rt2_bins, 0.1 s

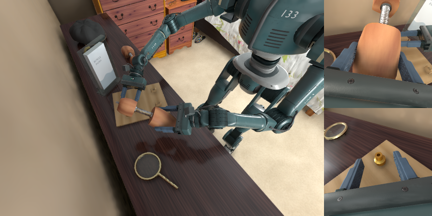R 658 -194 936, 69 58 -44, 65 -76 0, 58. L 606 8 999, 68 -68 -28, -69 -72 7, 75. Camera 762 301 1520, -29 -51 -81, -83 55 -5

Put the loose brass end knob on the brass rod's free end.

0 133 132 121 126 128 128 155 128 128 128 128 128 128 109
